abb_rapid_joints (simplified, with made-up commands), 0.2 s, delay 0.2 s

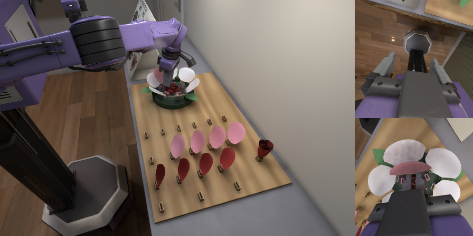R joints 102 15 63 72 -37 -85 -69, 552 -43 79, -12 10 -99, 62 79 1, 13. L joints 160 40 58 139 -16 -84 99, 270 107 257, 0 0 -100, 0 -100 0, 94. Torso joints 761. Base. Camera 387 -716 557, 21 68 -71, 95 -30 -1
T_ROB_R: MoveAbsJ [101.9,15.0,62.8,72.0,-36.9,-84.7,-69.4], v10, fine, tool0;
T_ROB_R: g_MoveTo 13.4;
T_ROB_L: MoveAbsJ [160.0,40.3,57.9,139.3,-16.1,-84.1,99.0], v10, fine, tool0;
T_ROB_L: g_MoveTo 94.0;
Set_torso [760.9];
Set_base [0.0,0.0,0.0];

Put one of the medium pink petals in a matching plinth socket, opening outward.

T_ROB_R: MoveAbsJ [102.2,13.9,60.9,75.7,-45.6,-80.4,-65.0], v80, fine, tool0;
T_ROB_R: g_MoveTo 9.7;
T_ROB_L: MoveAbsJ [159.7,40.1,57.8,139.2,-16.5,-83.9,98.9], v10, fine, tool0;
Set_torso [761.8];
